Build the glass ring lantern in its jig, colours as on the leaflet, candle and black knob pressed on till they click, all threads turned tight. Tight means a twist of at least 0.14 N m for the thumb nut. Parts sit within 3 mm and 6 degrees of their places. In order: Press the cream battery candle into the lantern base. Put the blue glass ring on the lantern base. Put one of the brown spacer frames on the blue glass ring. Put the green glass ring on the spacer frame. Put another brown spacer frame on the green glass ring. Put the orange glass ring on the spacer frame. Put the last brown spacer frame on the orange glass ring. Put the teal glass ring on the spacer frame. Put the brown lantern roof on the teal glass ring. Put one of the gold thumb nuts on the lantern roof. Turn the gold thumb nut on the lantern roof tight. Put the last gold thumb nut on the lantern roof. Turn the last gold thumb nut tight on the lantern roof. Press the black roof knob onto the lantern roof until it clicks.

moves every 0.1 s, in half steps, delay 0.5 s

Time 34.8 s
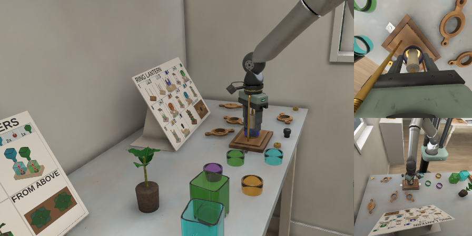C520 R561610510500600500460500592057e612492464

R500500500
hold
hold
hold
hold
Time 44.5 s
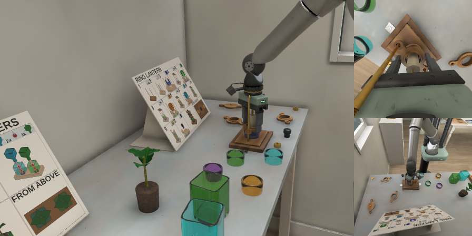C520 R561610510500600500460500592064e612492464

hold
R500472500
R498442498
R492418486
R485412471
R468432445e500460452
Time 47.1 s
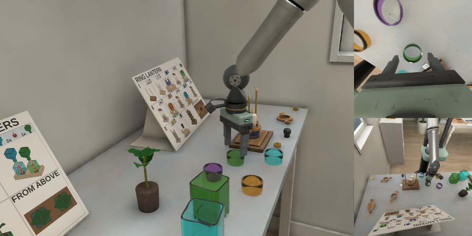C520 R539611472500600500460500592078e595484451

hold
hold
hold
R500502500500500500475
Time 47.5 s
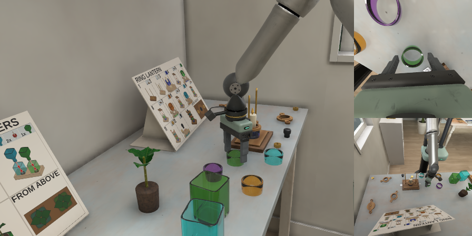C520 R539618472500600500460500592078e592488454

hold
R500500500
hold
hold
R500500500500500500496
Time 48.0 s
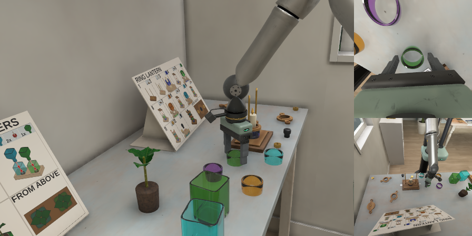C520 R539619472500600500460500592078e592489455

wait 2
R500478500
R500454500
R502428504
R504410508
R510400514
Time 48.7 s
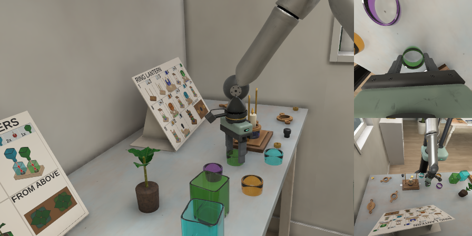C520 R539619472500600500460500592057e592489455

R513398520
R517402531
R523404539
R528410549
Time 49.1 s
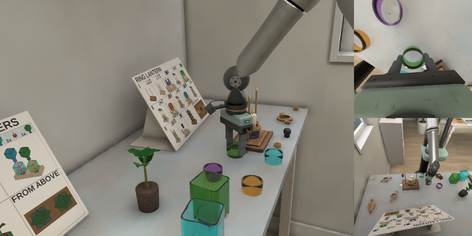C520 R539607472500600500460500592057e599481448

R532418555
R538428563e528496497
R542436571
R545448580
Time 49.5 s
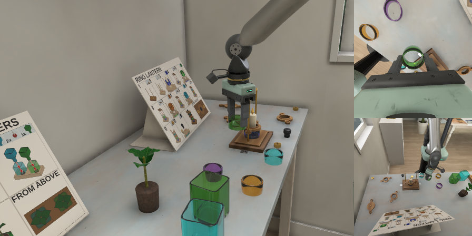C520 R542585478500600500460500592057e608474439

R545466580
R543506574
R534548559
R521582537
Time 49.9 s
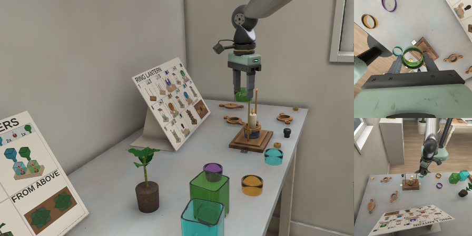C520 R550567491500600500460500592057e614472437

R508594514
R502578502
R498552498
R500526498
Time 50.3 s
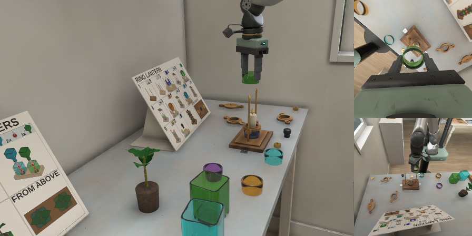C520 R559564507500600500460500592057e617477445

R500512500
hold
hold
hold
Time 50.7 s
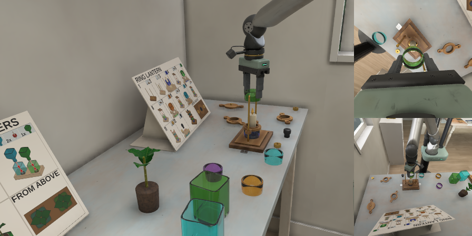C520 R561581510500600500460500592057e616481452

hold
R500500500
hold
hold
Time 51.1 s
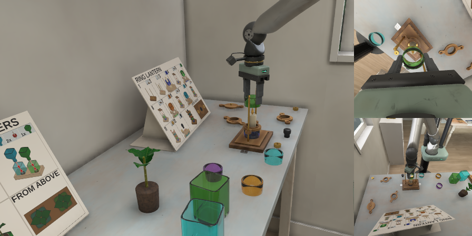C520 R561584510500600500460500592057e616482453

R500526498e506512514
R502552498e503520526
R502568500e495524530
R500570500500498500500
R500556500
R500538500
R500522498
R500518500
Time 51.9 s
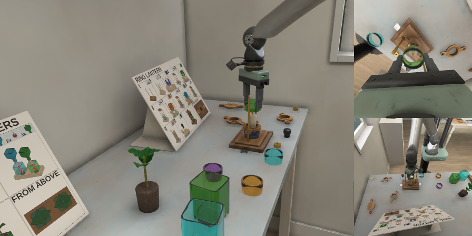C520 R562592510500600500460500592057e616485457

hold
hold
R500500500
hold
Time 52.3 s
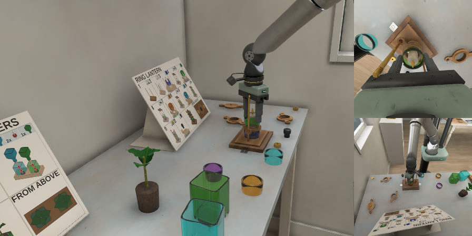C520 R561603510500600500459500591057e614489461

hold
hold
R500500500500500500513
hold
R500502500
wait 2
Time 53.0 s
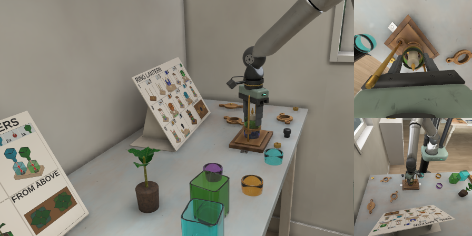C520 R562604510500600500459500591057e614489461

hold
R500472500
R500442502
R504418504500496500500
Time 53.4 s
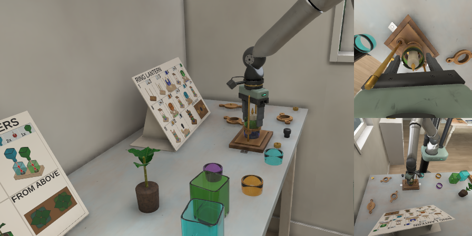C520 R562604510500600500459500591070e614490462

R508406506500494500500
R516400515500492500500
R525406527498492500516
R542432545498492500500
R558462560500490500500
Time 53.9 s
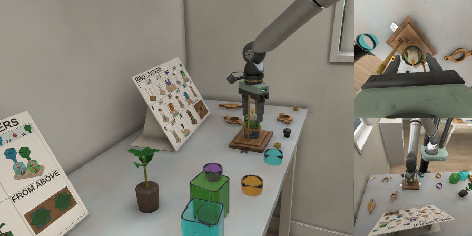C520 R562596510500600500459500591070e616485457

R568500568500490500500e535524531
R568530570500490500500
R566550566500488500500
R560560562500488500500
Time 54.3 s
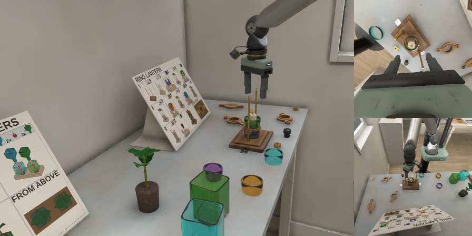C520 R566575515500600500454500589085e620481451

R560564560500490500500
R558566560502490500500
R558566558502490500500
R556566558500492500500
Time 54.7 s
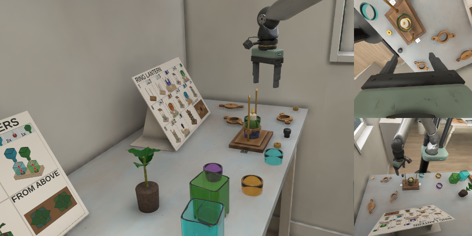C520 R580576530500600500447500585086e627487460

R556568558500492500500
R552568554502492500500
R543560543502494500500
R529550529
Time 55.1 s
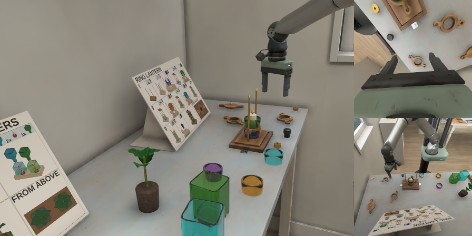C520 R593591543500600500440500580086e632499470

R516542515
R504534504e506522510
R500522502
R500512500
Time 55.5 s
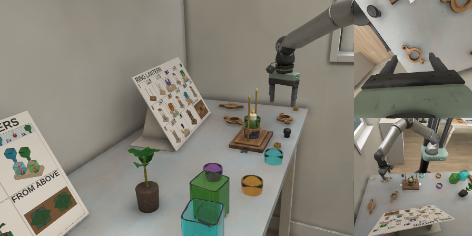C520 R605605555500600499435500576086e635513478

hold
hold
R500500500
hold
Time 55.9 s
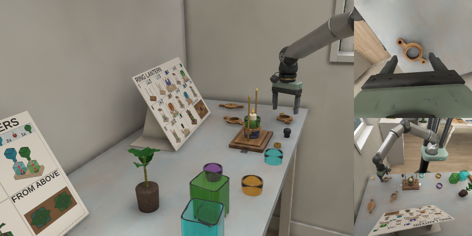C520 R608614558500600499434500575086e636518481

hold
R500518498
R500534498
R500532500
R500520500
R500510500
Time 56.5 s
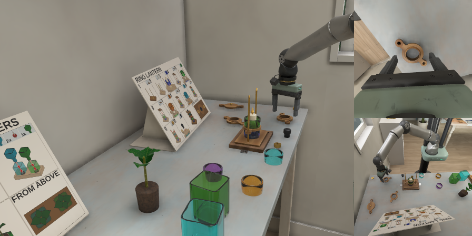C520 R608615558500600500434500576086e636519481

R500506500
hold
R500500500500500500473
hold
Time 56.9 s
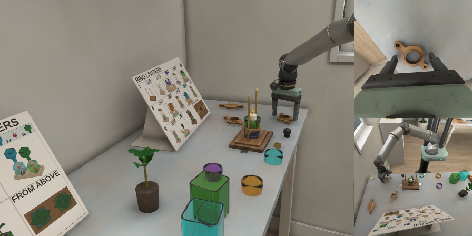C520 R608620558500600500434500576086e636521482

hold
hold
R500500500500500500493
hold
